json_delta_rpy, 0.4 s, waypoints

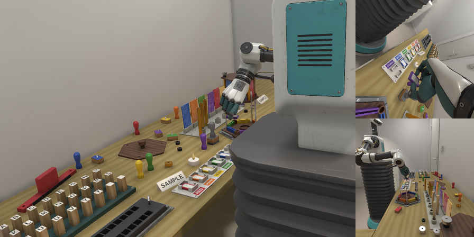R 409 -407 113, 37 7 -93, -18 98 0, 11, tips 17 28 106, 18 65 108, 6 44 68, -10 42 60, -21 40 55. Base. Camera -168 703 546, 56 -77 -32, -82 -56 -10

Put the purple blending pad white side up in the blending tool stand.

{"arm": {"position": {"x": -10.4, "y": 28.4, "z": -55.1}, "rotation": {"roll": -0.4, "pitch": 0.3, "yaw": -8.3}, "grip": 0.09, "thumb": {"thumb_x": 0.6, "thumb_y": 1.5, "thumb_z": -1.0}, "index": {"index_x": 0.4, "index_y": -3.0, "index_z": -1.1}, "middle": {"middle_x": 0.0, "middle_y": 0.0, "middle_z": 0.1}, "ring": {"ring_x": -0.2, "ring_y": -0.6, "ring_z": -0.6}, "little": {"little_x": 0.4, "little_y": 0.0, "little_z": 0.3}}, "base": {"forward": 0.0, "left": 0.2, "turn_left": 0.0}}
